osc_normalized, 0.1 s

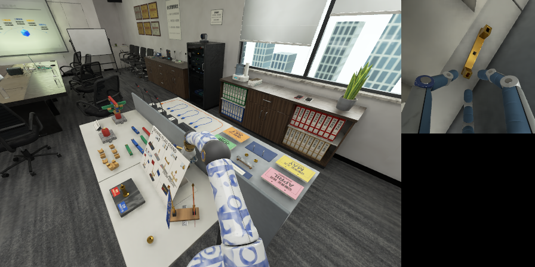R 742 28 77, 31 7 -95, 47 -88 8, 43, tips 0 -30 147, 25 14 147, -25 15 147. Base. Camera 25 128 798, 79 -21 -58, -26 -97 0

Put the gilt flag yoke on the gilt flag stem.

[0.003, -0.004, -0.014, 0.000, 0.000, 0.000, 0.39, 0.000, 0.007, 0.000, -0.007, -0.004, 0.000, 0.000, 0.000, 0.000, 0.000, 0.000, 0.000]
